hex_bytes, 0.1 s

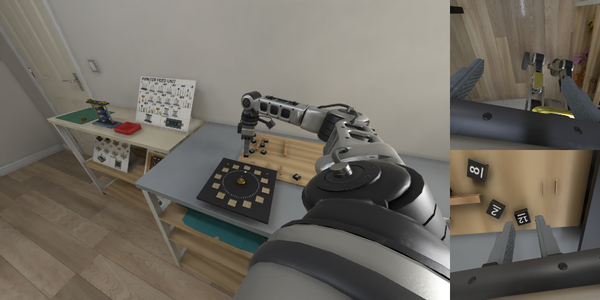R 97 371 554, 0 100 -1, -23 -1 -97, 30. L -425 107 -88, 0 100 0, 66 0 75, 110. Base. Head -49 34. Camera 424, 0 57 82, 100 0 0

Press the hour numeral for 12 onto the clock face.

8017F98097FB7FE7E9BA9800800800800800800000800800800800800
